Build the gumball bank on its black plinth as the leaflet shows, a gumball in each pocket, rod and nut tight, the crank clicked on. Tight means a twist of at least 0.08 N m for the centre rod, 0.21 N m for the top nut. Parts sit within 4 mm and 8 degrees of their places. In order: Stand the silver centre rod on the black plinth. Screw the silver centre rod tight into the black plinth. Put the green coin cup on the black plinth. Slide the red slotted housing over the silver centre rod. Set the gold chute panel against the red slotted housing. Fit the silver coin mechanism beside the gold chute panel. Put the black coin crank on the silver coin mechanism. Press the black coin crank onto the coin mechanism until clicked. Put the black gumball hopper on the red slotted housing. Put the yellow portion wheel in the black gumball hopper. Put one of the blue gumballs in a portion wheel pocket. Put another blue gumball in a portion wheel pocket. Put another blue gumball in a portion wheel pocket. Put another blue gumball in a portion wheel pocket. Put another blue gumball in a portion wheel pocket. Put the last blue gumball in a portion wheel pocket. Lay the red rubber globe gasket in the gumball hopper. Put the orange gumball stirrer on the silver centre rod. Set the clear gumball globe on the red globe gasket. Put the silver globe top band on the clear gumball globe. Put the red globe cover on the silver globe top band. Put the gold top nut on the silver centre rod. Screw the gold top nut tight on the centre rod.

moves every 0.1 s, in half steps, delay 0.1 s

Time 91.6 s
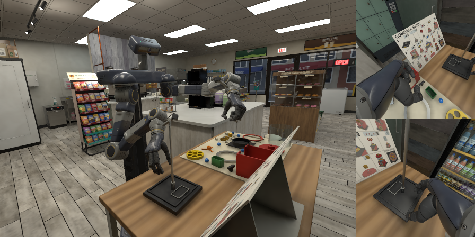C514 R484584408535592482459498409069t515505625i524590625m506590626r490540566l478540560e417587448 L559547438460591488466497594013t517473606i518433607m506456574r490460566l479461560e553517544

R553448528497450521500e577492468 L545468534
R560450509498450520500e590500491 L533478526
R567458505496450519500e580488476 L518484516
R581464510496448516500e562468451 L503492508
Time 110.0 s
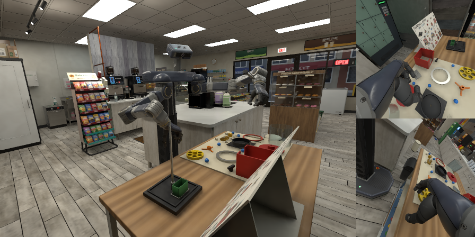C514 R489584463495600506578500563071t516504624i524590626m507589625r490540566l479539559e423549496 L604541480458591498488497599013t517473606i518433607m506456574r490460566l479461560e612514581

hold
hold
hold
hold
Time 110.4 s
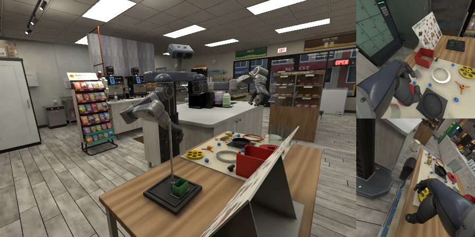C514 R489584463496600506578499562071t516504624i524590626m507589625r490540566l479539559e424549496 L604541479459591498488497599013t517473606i518433607m506456574r490460566l479461560e612514581

hold
hold
hold
hold
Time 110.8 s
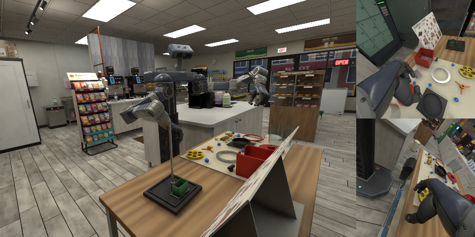C514 R490584463496600506578500562071t516504624i524590626m507589625r490540566l479539559e424549496 L604541479458591498488497599013t517473606i518433607m506456574r490460566l479461560e612514581

hold
hold
Rt499498500i500503499m500501500
Rt499487499i499516496m499510498r499500506l500500502
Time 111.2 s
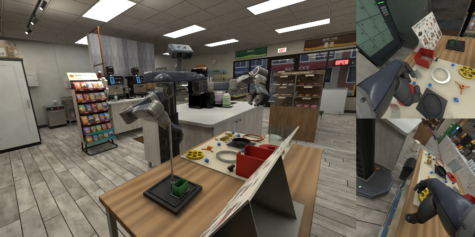C514 R489584463496600506578500562071t515504624i524590626m507589625r490540566l479539559e424549496 L604541479458591498488497599013t517473606i518433607m506456574r490460566l479461560e612514581

Rt499474494i498528489m499519495r498513533l500502521
Rt500468486i497530486m498529489r495552548l496527543
Rt500474485i498524486m498527488r498579532l490568533
Rt498486488r500574504l489577505
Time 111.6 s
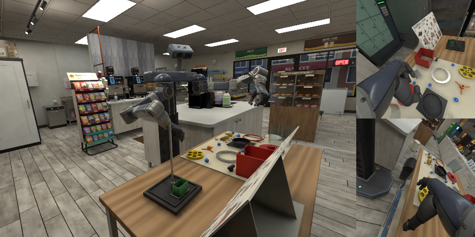C514 R489584463496600506578500562096t515473616i522621613m505615618r487571612l476552596e424549496 L604541479458591498488497599013t517473606i518433607m506456574r490460566l479461560e612514581

Rt500494494m499511493l495556481
Rt501498497r501515492l501520486
Rr500505496l501508492
R508496498500510500500l500504496
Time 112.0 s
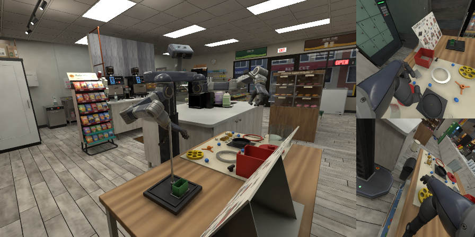C514 R489584463496600506578500562096t515464607i521630607m504630609r488629606l470622588e424549496 L604541479458591498488497599013t517473606i518433607m506456574r490460566l479461560e612514581

R522494490502522501500
R538490482502536501500
R548488477502548501500
R554486474502554501500e509502492
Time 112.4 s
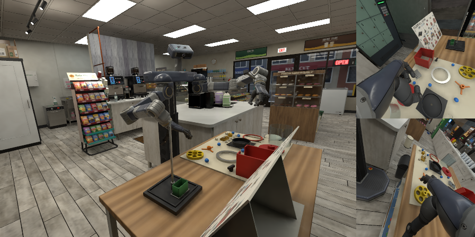C514 R495583460496600508590500544096t515464606i521630607m504630609r488630604l469624585e426550495 L604541479458591498488497599013t517473606i518433607m506456574r490460566l479461560e612514581

R555486472502556501500e508498491
R555486472502558501500e509498489
R555486472503558499500e511500488
R555486472503558499500e512498486
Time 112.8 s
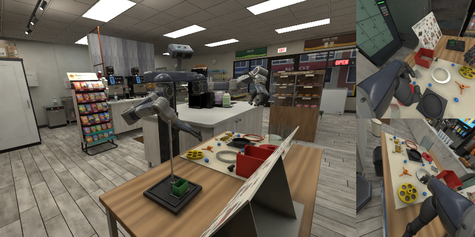C514 R508580453500599512600500502096t515464606i521630607m504630609r488630604l469624585e428550493 L604541479458591498488497599013t517473606i518433607m506456574r490460566l479461560e612515581

R555486472501558498500e514494483
R557486473501558498500
R556486475501558498500
R554486474501556498500
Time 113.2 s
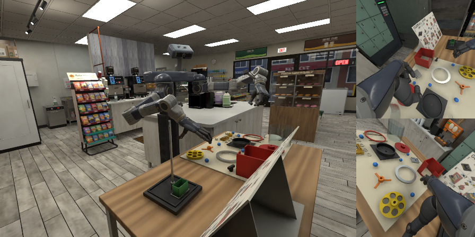C514 R521577446506599513591500459096t515464606i521630607m504630609r488630604l469624585e431548488 L604541479458591498488497599013t517473606i518433607m506456574r490460566l479461560e612514581

R555486472501556498500
R557486473501558498500
R556486475501558498500e552480458
R554486474502558497500e559478458
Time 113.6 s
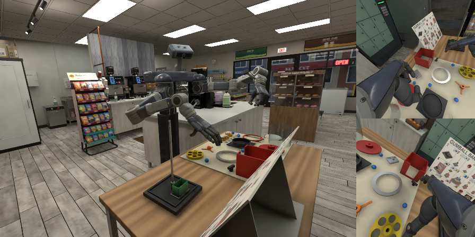C514 R534574440512599511565500424096t515464606i521630607m504630609r488630604l469624585e441545480 L604541479458591498488497599013t517473606i518433607m506456574r490460566l479461560e612514581

R555486472500558496500
R556486475499558497500
R556484475499558497500
R556484475500558496500e594476469
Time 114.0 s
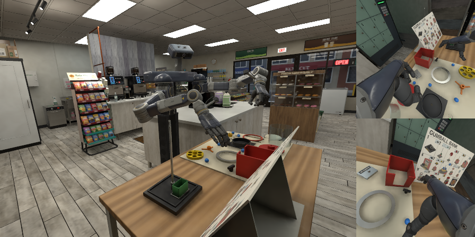C514 R546572433518598505526500404096t515464606i521630607m504630609r488630604l469624585e457541472 L604541479458591498488497599013t517473606i518433607m506456574r490460566l479461560e612514581

R556486475500558496500e600472474
R556486475499558497500e609474482
R556486475499558497500e613474491
R556486475498556496500e615472501
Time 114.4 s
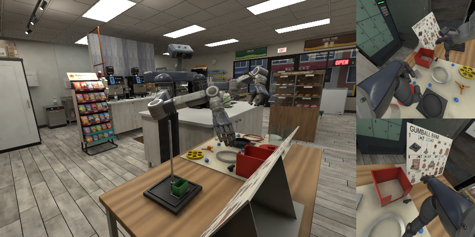C514 R559569426521598497482501402096t515464606i521630607m504630609r488630604l469624585e480535468 L604541479458591498488497599013t517473606i518433607m506456574r490460566l479461560e612515581

R555486476497556498500e619470513
R548486481497548498500
R536490486498536499500
R519494490498522499500
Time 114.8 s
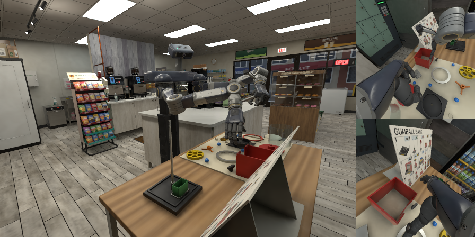C514 R571566420520597487446500416096t515464606i521630607m504630609r488630604l469624585e502530472 L604541479458591498488497599013t517473606i518433607m506456574r490460566l479461560e612514581

R505496499
hold
hold
R510518494
